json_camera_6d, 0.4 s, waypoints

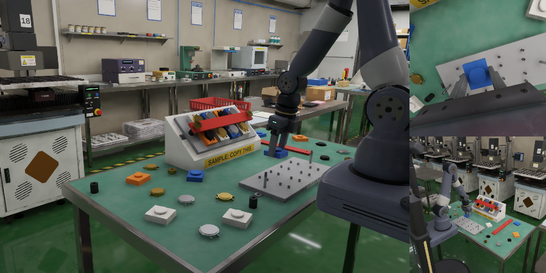R 231 45 1022, -13 92 36, 68 -18 71, 49. Base. Camera 404, 3 -96 -27
{"arm": {"position": [0.231, 0.045, 1.022], "rotation": [-0.720, -0.339, 0.606, 0.681, -0.177, 0.710], "gripper": 0.049}, "base": [0.000, 0.000, 0.000]}

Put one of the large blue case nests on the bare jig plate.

{"arm": {"position": [0.231, 0.084, 1.032], "rotation": [-0.716, -0.365, 0.595, 0.681, -0.179, 0.710], "gripper": 0.038}, "base": [0.000, 0.000, 0.000]}
